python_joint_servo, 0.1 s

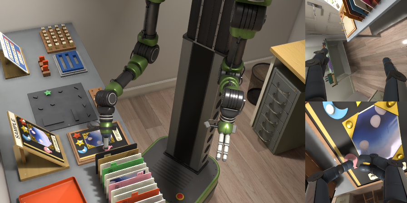R joints -7 -2 89 26 -55 138, 496 -130 18, 0 1 -100, -76 -65 0, 11, tips 0 -15 129, 12 14 131, -12 13 130. L joints 26 -18 138 0 -110 -1, 404 374 240, 69 32 -65, -59 -28 -76, 126, tips 0 75 145, 12 -74 147, -12 -74 147. Torso joints 740. Base. Camera 1414 688 1434, -62 -40 -68, -60 80 8
right.servo_j([-0.119, -0.035, 1.561, 0.453, -0.967, 2.404])
right.gripper.move(0.011)
right.move_thumb(0.000, -0.015, 0.129)
right.move_index(0.012, 0.014, 0.131)
right.move_middle(-0.012, 0.013, 0.130)
left.servo_j([0.449, -0.321, 2.409, 0.006, -1.923, -0.012])
left.gripper.move(0.126)
left.move_thumb(0.000, 0.075, 0.145)
left.move_index(0.012, -0.074, 0.147)
left.move_middle(-0.012, -0.074, 0.147)
torso.move(0.740)
base.move(0.000, 0.000, 0.000)

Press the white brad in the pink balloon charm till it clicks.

right.servo_j([-0.122, -0.025, 1.511, 0.464, -0.930, 2.385])
right.gripper.move(0.012)
right.move_thumb(0.000, -0.014, 0.130)
left.servo_j([0.447, -0.320, 2.409, 0.005, -1.923, -0.010])
